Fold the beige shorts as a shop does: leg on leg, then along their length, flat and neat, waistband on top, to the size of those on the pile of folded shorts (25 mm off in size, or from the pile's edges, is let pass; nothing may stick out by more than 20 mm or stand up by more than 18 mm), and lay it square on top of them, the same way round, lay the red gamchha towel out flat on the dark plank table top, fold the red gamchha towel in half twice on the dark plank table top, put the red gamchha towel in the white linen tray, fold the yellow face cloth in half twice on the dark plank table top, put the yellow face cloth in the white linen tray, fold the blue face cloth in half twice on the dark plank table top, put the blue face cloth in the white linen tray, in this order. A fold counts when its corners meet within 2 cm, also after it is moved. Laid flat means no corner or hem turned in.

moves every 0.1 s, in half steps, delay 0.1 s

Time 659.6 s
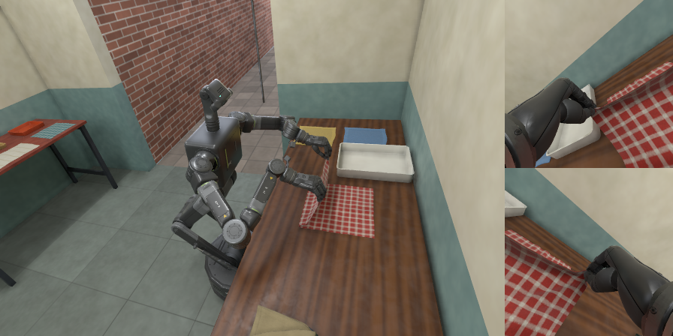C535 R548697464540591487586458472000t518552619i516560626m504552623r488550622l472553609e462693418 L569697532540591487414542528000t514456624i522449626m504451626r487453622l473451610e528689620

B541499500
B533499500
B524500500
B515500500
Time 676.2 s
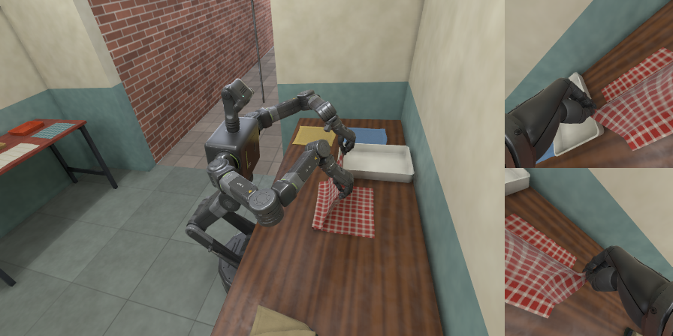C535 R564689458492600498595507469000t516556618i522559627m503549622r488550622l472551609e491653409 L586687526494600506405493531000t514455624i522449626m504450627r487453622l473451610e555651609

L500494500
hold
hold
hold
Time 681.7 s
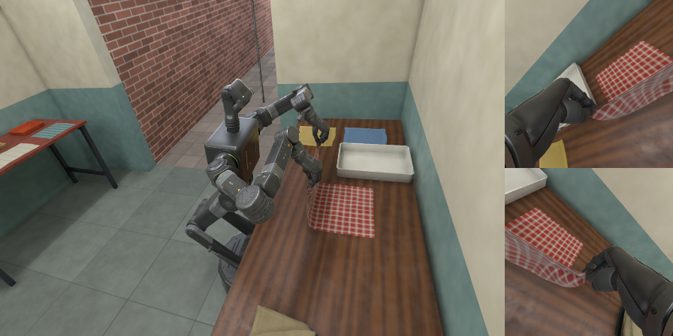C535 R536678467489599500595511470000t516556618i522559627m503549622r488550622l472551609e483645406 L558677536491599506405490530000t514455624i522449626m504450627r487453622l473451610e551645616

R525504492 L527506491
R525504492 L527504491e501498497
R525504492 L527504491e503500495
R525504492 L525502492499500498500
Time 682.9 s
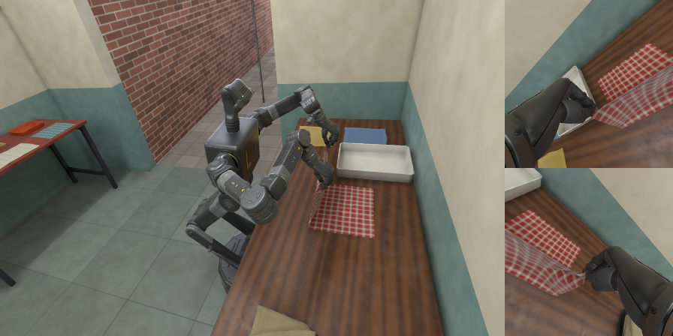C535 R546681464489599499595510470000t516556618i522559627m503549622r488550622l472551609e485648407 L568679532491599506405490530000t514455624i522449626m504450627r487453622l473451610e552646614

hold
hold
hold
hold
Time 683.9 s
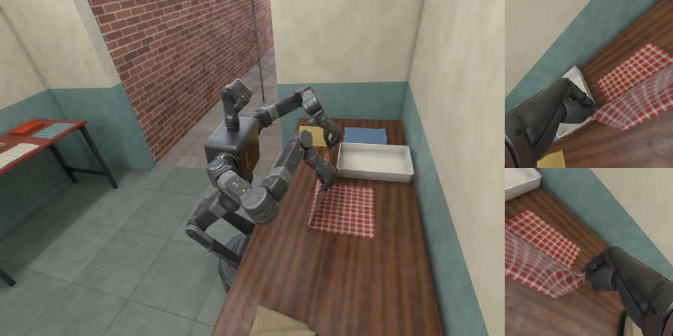C535 R548682463489599499595510470000t516556618i522559627m503549622r488550622l472551609e486648407 L570681531491599506405490531000t514455624i522449626m504450627r487453622l473451610e552647614

R521518493 L519518494
R519518494 L519518494
R521518493 L521518493
R521518493 L521518493
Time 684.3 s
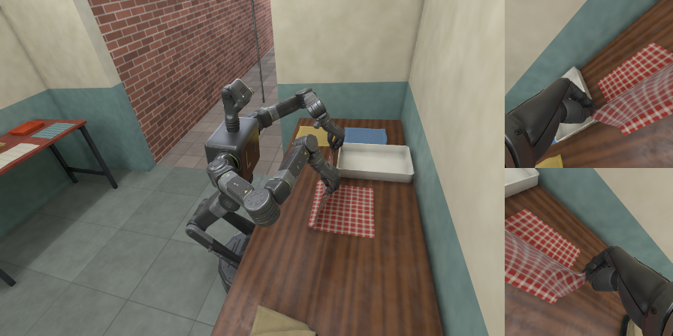C535 R552686462489599499595510470000t516556618i522559627m503549622r488550622l472551609e487651407 L574685530491599506405490531000t514455624i522449626m504450627r487453622l473451610e553650613

R521518493 L521518493
R517514495 L518514496
R511510496 L511510496
R504504499501502497500 L504504499
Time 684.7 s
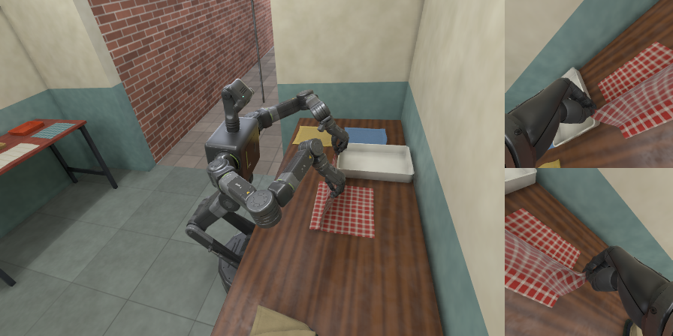C535 R557690461489599499595510470000t516556618i522559627m503549622r488550622l472551609e489653408 L579688529491599506405490530000t514455624i522449626m504450627r487453622l473451610e554652612

R500500500
L498498501
hold
hold
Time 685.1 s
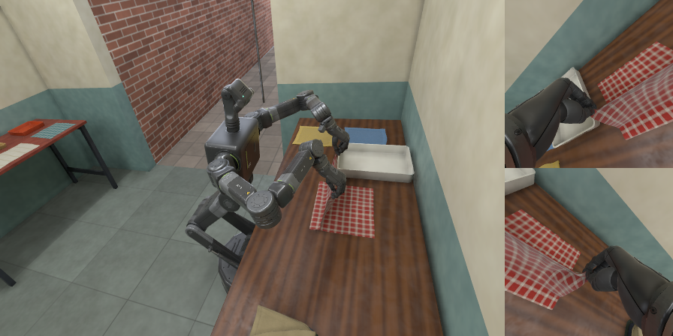C535 R557690461490599500595510469000t516556618i522559627m503549622r488550622l472551609e489654408 L579689529491599506405490530000t514455624i522449626m504450627r487453622l473451610e554652611

hold
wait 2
R502504499 L502506499
R506512498499498503500 L506514498
R511524496 L513526496501500502500
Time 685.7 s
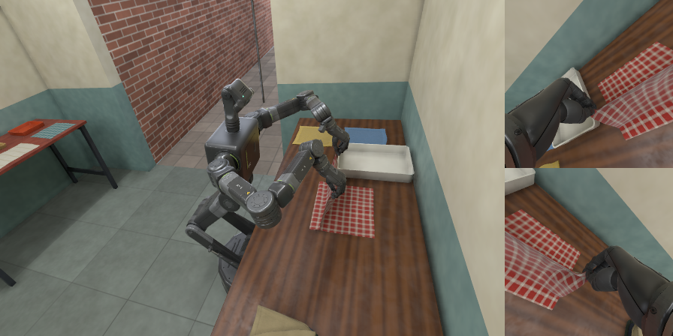C535 R557691461490599500595510469000t516556618i522559627m503549622r488550622l472551609e489654408 L579689529492599506405490530000t514455624i522449626m504450627r487453622l473451610e554653611

R515530495 L519530494
R519534494 L523536493e504512492
R521534493 L523536493
R521534493500500500500 L523534493
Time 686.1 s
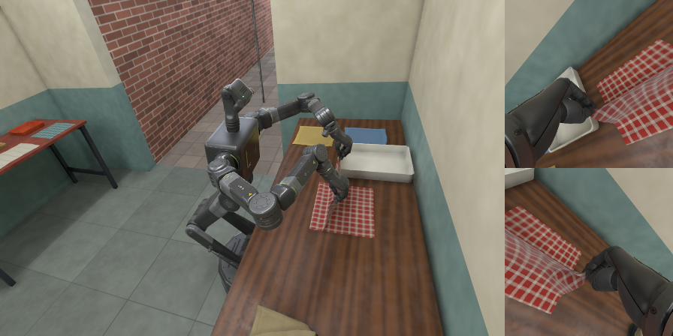C535 R560696460489599500595511470000t516556618i522559627m503549622r488550622l472551609e490656408 L583695527490599507405489530000t514455624i522449626m504450627r487453622l473451610e555655610

R521534493 L523534493
R523532493 L523534493
R525532492e508510506 L525532492
R524532490 L527532491
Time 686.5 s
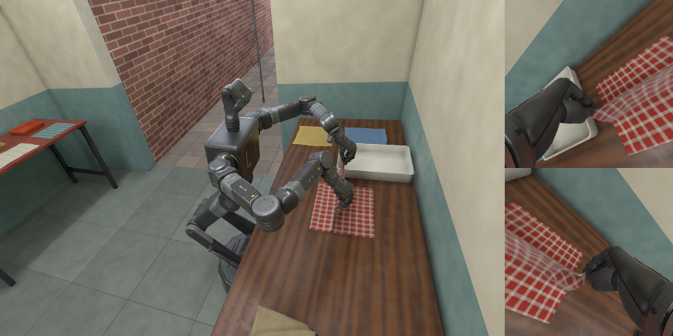C535 R565703458488599500595511470000t516556618i522559627m503549622r488550622l472551609e492660409 L588703526490599507405489530000t514455624i522449626m504450627r487453622l473451610e556658609

R526532490 L527532491
R527532491 L527532491
R529532491 L527532491
R529530491 L527530491
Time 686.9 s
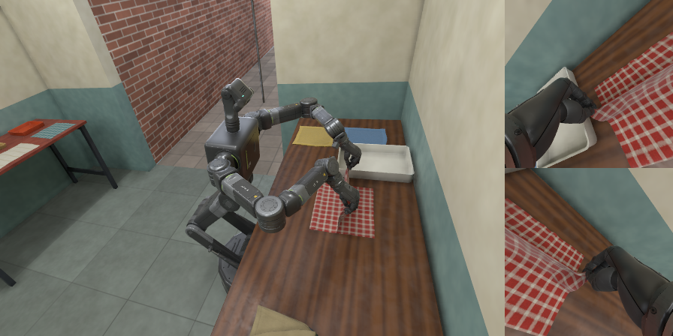C535 R571710456488599500595511470000t516556618i522559627m503549622r488550622l472551609e493663410 L594709524490599507405489530000t514455624i522449626m504450627r487453622l473451610e557662606

R527530491 L527532491
R527530491 L527530491
R527532491 L527532491
R527532491500500500500 L527532491
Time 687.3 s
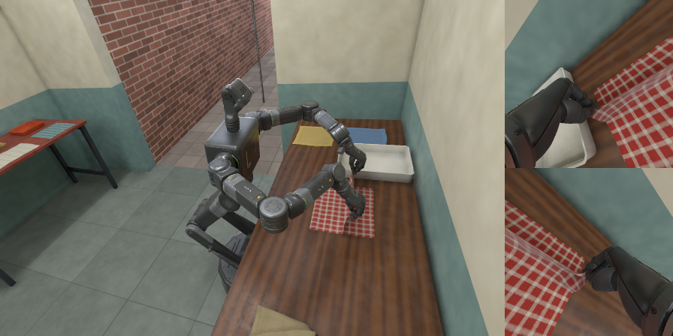C535 R576717454488599500595511470000t516556618i522559627m503549622r488550622l472551609e496666412 L599716522490599507405489530000t514455624i522449626m504450627r487453622l473451610e557665603

R527534491 L527532493500500500500
R527534491 L527532491
R527532491500500500500 L527532491e505510477
R525532492501500502500e518510517 L527532491501500502500
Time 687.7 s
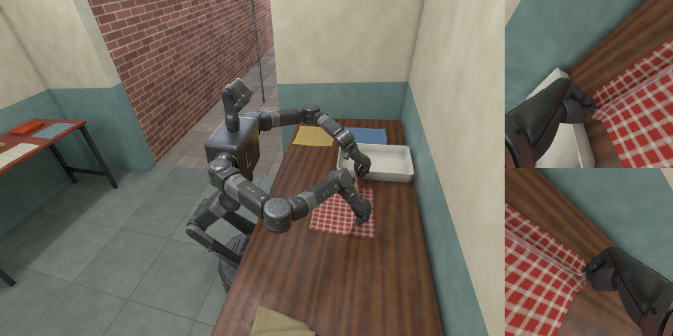C535 R582724452488599500595512470000t516556618i522559627m503549622r488550622l472551609e499669415 L605723520490599507405488531000t514455624i522449626m504450627r487453622l473451610e558669599

R526532490 L527532491
R527530491 L527530491
R527532491501500502500 L525534492501500502500
R527530491 L527530491
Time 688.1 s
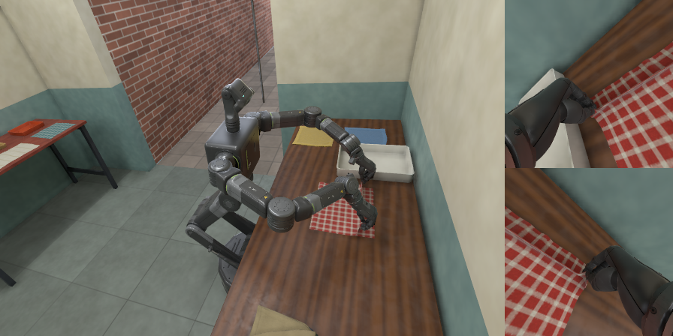C535 R588731451487599500594513470000t516556618i522559627m503549622r488550622l472551609e502672418 L611730518489599507406487531000t514455624i522449626m504450627r487453622l473451610e559671595

R527530491 L527530491
R521524493500500500500 L523524493500500500500
R515518495 L515518495
R508508498 L508508498
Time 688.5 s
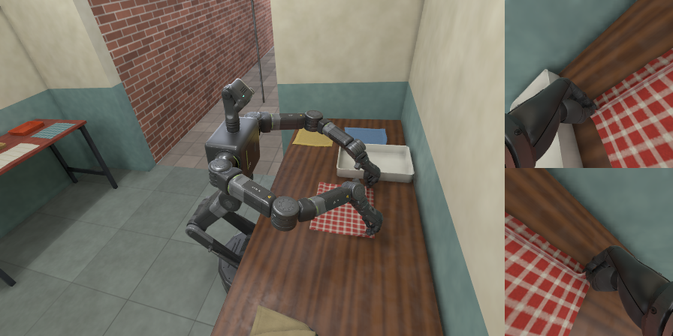C535 R593737449485599501594514470000t516556618i522559627m503549622r488550622l472551609e505675422 L616736517488599507406486530000t514455624i522449626m504450627r487453622l473451610e559674589

hold
hold
hold
hold
hold
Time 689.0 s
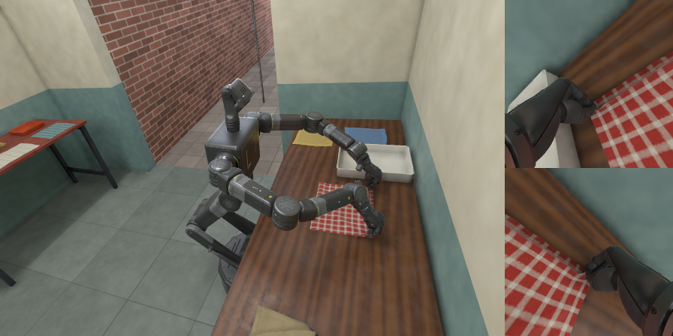C535 R594738448486599501594514470000t516556618i522559627m503549622r488550622l472551609e506676423 L617737516488599507406486531000t514455624i522449626m504450627r487453622l473451610e559675588

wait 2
R500498500 L500498500
R500500500 L502502499
R502502499 L504504499
R504504499 L504506501
R506504498499502498500 L506506498499500498500
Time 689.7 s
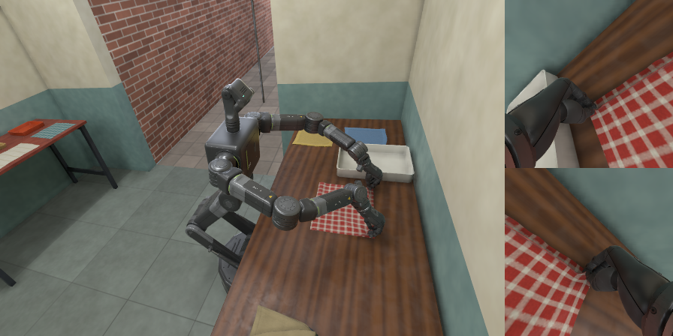C535 R595739448486599501594514470000t516556618i522559627m503549622r488550622l472551609e506676424 L618738516488599507406486530000t514455624i522449626m504450627r487453622l473451610e559675587

R504504499 L506508498
R502504499 L506506498
R502502499499500498500 L504504499
L500500500499500498500
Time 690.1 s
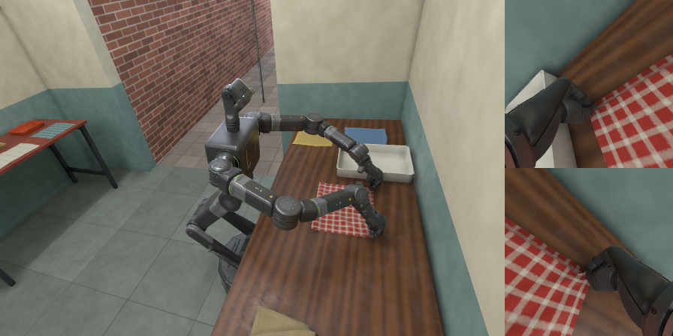C535 R596740448486599501594513469000t516556618i522559627m503549622r488550622l472551609e506677424 L619740516489599507406487530000t514455624i522449626m504450627r487453622l473451610e559677586

hold
hold
L498498501
hold
Rt503513493i498478491m501498500l500501500 Lt505470484i497520490m500510493r500499500
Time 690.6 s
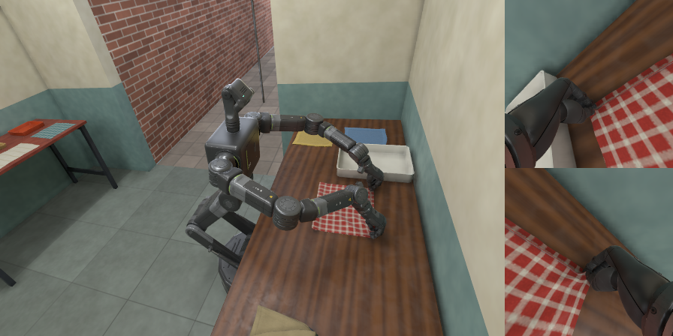C535 R596740448487599501594513469000t516556618i522559627m503549622r488550622l472551609e506677425 L620740516489599507406488530000t514455624i522449626m504450627r487453622l473451610e559677586

R498498501499500498500t501501499i499485494m501501501r500503500l500503500 L500498500t503484493i498510496m500504496r500496500l499496500
R500498500499500496500t500486505i500495498m501507503r500507500l500506500 L500498500499500498500t502499499i499501499m501498498r500494500l501496499
R500498500498498494500t499480506i499498498m500508503r500507500 L502498499498500494500t502509501i500494500m501494499r500490500l500492500
R502498499t498475507i498499498m500512504r500507500l500506500 L502498499t502507501i499495500m501497499r500495500
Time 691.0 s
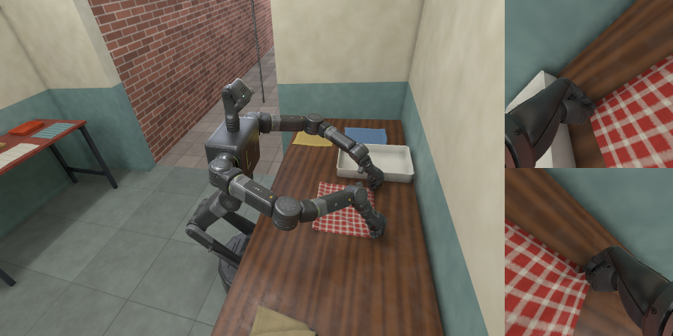C535 R597740448489599500594511469000t517555618i523561627m504549622r488554622l473555609e506677424 L620740515490599507405488530000t513456624i522447626m504446626r487448622l473447609e559677586

R504498499496500495500t498472507m500514504l500506500 L504498499498500494500t503510500i499493498m501494499r500494500l500494500
R506498498498500494500t498481503i499501499m500510502r500505500l500507500 L504498499498500494500t501505500i500497499m501497500l500496500
R504500501498500494500t500497500i500502500m500502500 L506498498t500505500i500496500m500495500r500495500l500494500
R504498499499500496500t500502499i500504500m500501499r500504500l500504500 L506498498499500496500t499504500i500496500m500496500r500495500l500494500
